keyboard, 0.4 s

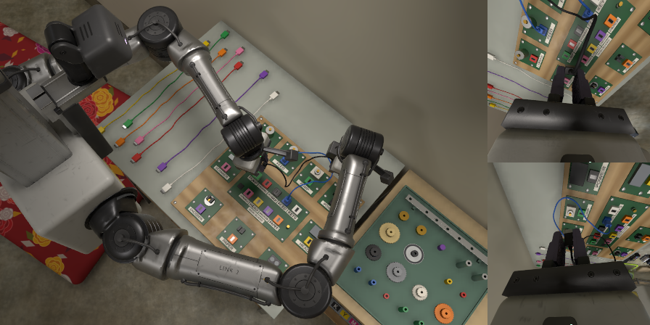R 255 995 368, -4 99 13, -39 11 -92, 17. L 49 999 370, 25 97 0, -41 11 -90, 17. Base. Camera 1185, 1 94 35, 100 -1 0

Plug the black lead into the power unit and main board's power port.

R> d20 f52 s54 i7 e10 j9 x17 L> d34 f56 s18 k3 e12 l8 x17
